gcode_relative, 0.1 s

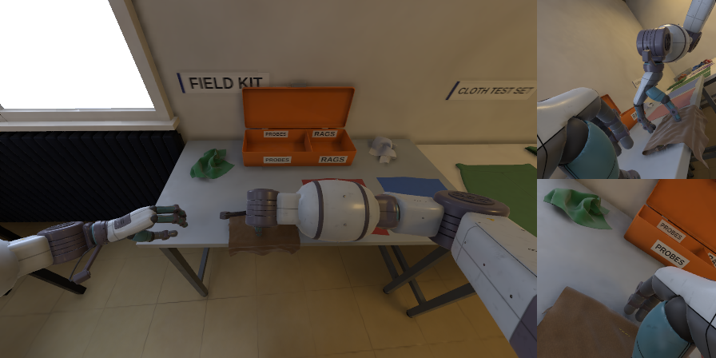R 587 31 851, 0 0 -100, 100 -3 0, 84, tips 21 6 153, 30 110 155, 6 110 154. L 520 292 903, 32 -56 -77, -39 66 -64, 31, tips 21 -32 153, 30 -83 154, 6 -83 155. Base. Head 0 45. Camera 197 0 1446, 71 0 -71, 0 -100 0

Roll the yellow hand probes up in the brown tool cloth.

T1 G91 G1 X0.0 Y0.5 Z-1.3 A0.0 B0.0 C0.0 S83.9
T2 G91 G1 X0.0 Y0.0 Z0.0 A0.0 B0.0 C0.0 S30.6
